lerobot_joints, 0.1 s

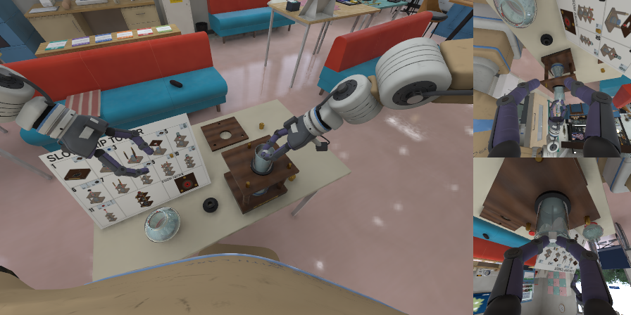R joints 110 31 -112 113 -37 7 8, 395 -58 259, 12 56 -82, -98 22 1, 7, tips 0 -11 145, 0 12 146. L joints 122 75 -109 131 -58 25 -14, 312 249 299, 10 -57 -82, 99 17 0, 40, tips 0 28 146, 0 -28 147. Torso joints 495. Base. Head 4 54. Camera 94 6 634, 58 4 -81, 7 -100 0
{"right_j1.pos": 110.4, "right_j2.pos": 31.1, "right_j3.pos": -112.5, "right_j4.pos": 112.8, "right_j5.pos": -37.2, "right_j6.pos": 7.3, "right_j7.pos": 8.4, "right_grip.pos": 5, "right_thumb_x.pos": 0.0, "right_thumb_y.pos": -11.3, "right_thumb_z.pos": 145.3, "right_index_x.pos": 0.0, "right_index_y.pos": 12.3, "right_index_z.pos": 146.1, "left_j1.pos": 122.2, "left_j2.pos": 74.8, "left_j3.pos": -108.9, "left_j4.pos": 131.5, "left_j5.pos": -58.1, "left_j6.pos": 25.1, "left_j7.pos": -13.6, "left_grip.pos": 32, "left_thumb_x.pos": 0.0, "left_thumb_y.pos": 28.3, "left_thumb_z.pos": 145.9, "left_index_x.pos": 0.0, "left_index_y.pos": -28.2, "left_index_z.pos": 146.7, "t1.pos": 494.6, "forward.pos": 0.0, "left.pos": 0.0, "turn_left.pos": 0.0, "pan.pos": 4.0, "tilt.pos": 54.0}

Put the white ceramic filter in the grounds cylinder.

{"right_j1.pos": 110.5, "right_j2.pos": 31.1, "right_j3.pos": -112.4, "right_j4.pos": 112.7, "right_j5.pos": -37.2, "right_j6.pos": 7.5, "right_j7.pos": 8.4, "right_grip.pos": 0, "right_thumb_x.pos": 0.0, "right_thumb_y.pos": -6.3, "right_thumb_z.pos": 143.3, "right_index_x.pos": 0.0, "right_index_y.pos": 3.3, "right_index_z.pos": 143.1, "left_j1.pos": 117.6, "left_j2.pos": 71.9, "left_j3.pos": -110.4, "left_j4.pos": 130.3, "left_j5.pos": -54.6, "left_j6.pos": 22.6, "left_j7.pos": -17.3, "left_grip.pos": 44, "left_thumb_x.pos": 0.0, "left_thumb_y.pos": 37.3, "left_thumb_z.pos": 145.9, "left_index_x.pos": 0.0, "left_index_y.pos": -37.2, "left_index_z.pos": 146.7, "t1.pos": 494.5, "forward.pos": -0.1, "left.pos": 0.2, "turn_left.pos": 0.0, "pan.pos": 4.0, "tilt.pos": 54.0}
